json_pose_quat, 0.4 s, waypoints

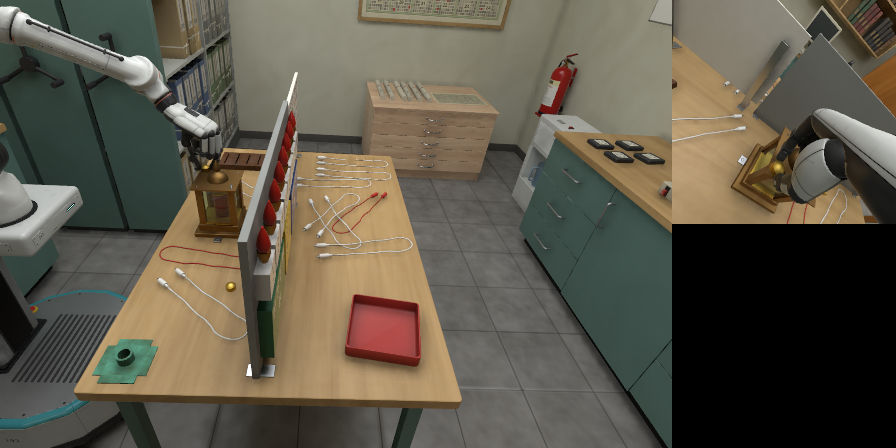R 645 113 192, 1 -9 -100, 100 -1 1, 8, tips 15 45 176, 27 86 178, 9 63 99, -14 59 89, -31 58 80. Base. Camera 994 -990 753, 5 82 -57, 100 -2 6
{"arm": {"position": [0.645, 0.113, 0.192], "rotation": [0.036, 0.711, 0.702, -0.030], "gripper": 0.008, "thumb": [0.015, 0.045, 0.176], "index": [0.027, 0.086, 0.178], "middle": [0.009, 0.063, 0.099], "ring": [-0.014, 0.059, 0.089], "little": [-0.031, 0.058, 0.080]}, "base": [0.000, 0.000, 0.000]}

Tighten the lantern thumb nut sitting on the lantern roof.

{"arm": {"position": [0.645, 0.113, 0.193], "rotation": [0.035, 0.711, 0.701, -0.029], "gripper": 0.014, "thumb": [0.021, 0.039, 0.177], "index": [0.022, 0.091, 0.178], "little": [-0.031, 0.058, 0.079]}}
